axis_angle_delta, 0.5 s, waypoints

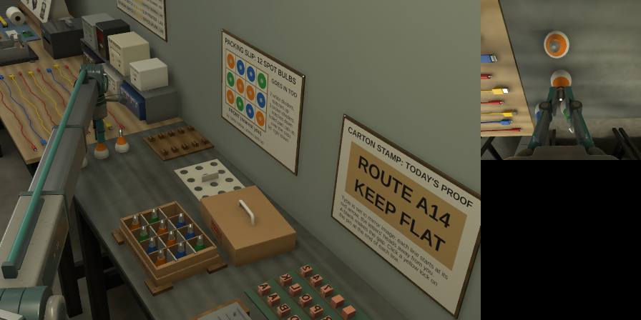R 1005 408 898, 0 0 -100, -64 -77 0, 12. Base. Camera -489 -583 1868, 81 26 -52, 32 -95 2

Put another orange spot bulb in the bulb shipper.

position: -0.6 -0.8 6.7; rotation: 0.53 -0.60 0.61 0.1; gripper: 0.0
base: 0.0 0.0 0.0
